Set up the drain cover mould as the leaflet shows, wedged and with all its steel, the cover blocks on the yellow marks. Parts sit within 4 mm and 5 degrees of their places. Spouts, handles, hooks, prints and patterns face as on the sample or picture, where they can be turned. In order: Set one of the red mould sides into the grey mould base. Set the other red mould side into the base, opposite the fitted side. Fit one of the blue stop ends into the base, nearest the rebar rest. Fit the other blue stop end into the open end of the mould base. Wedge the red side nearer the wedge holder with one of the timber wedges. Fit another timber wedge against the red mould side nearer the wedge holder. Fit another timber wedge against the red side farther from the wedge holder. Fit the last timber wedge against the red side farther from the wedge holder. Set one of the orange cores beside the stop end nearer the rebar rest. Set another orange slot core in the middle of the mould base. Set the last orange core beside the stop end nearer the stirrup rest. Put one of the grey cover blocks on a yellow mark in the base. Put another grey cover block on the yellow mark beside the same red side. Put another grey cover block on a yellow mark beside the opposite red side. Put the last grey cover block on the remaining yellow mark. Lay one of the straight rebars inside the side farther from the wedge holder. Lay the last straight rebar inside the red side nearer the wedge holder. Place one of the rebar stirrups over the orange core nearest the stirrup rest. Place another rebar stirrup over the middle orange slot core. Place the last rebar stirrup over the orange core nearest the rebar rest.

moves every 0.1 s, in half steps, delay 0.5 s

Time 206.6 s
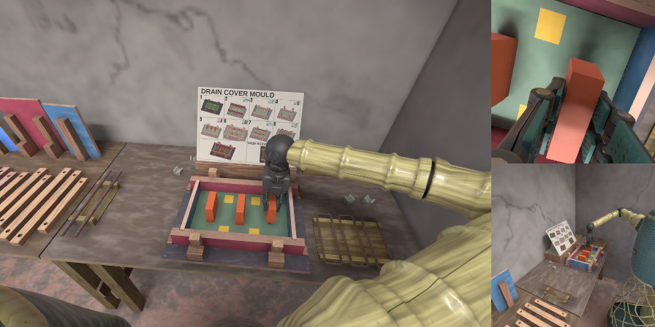C542 R530654375500600501600500491028e622570301

hold
hold
R499500498499500498512
hold
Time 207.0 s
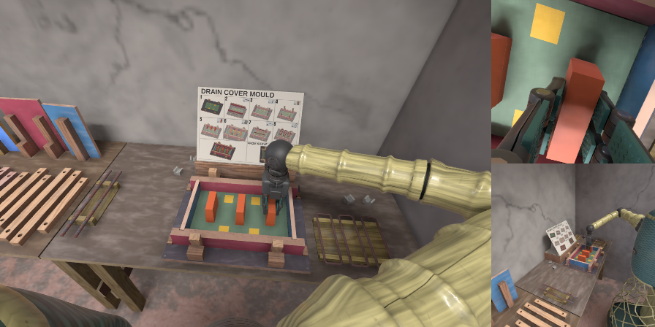C542 R530659374500600501600500491028e622570303

R499500498500500500500
hold
hold
hold
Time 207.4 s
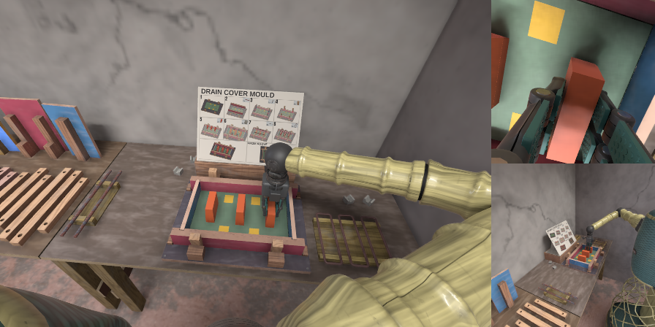C542 R530661374500600501600500491028e621570303

R498488501500500500505
R500472500
R502448499500502500500
R507432502500504500500
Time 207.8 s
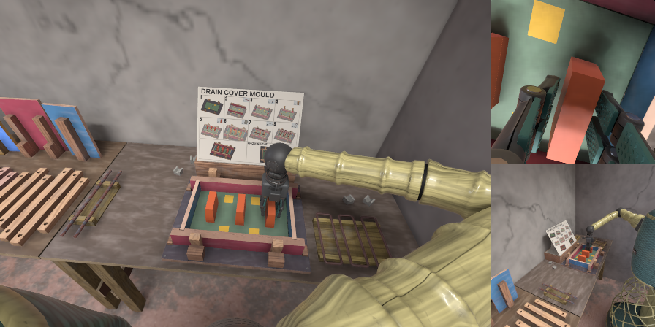C542 R530661374500600501600500491040e621570303

R524432509500512500500
R548444514499520498500
R573466520499530498500
R591484527500538500500
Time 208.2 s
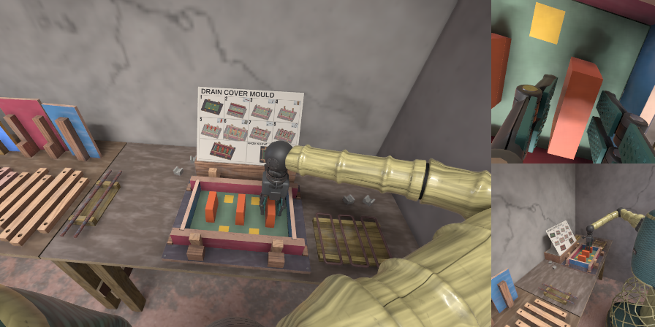C542 R530657374500600501600500491045e622570301

R597496529500542500500
R599498528500542497500
R600500530500542497500
R599500531500542500500
